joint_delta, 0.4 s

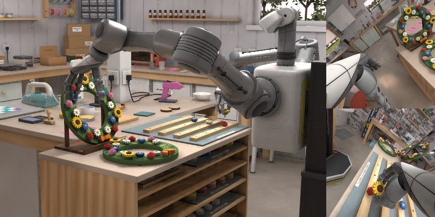R joints 60 100 -64 106 136 -64 -68, 500 -457 961, 0 -1 -100, 19 98 -1, 38, tips 14 23 134, 26 77 135, 7 78 135, -11 45 61. L joints 35 117 -22 120 100 -57 33, 523 496 1152, 0 0 -100, -100 0 0, 104, tips 9 10 133, 25 -112 135, 6 -113 135, -11 -113 131. Torso joints 665. Base. Camera -546 1704 1421, 53 -82 -19, -84 -54 1

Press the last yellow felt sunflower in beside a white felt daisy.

R558454476618419585668485t503534490i498483496m499484495r500502499 L501500501499502498499500 T499 B500500500
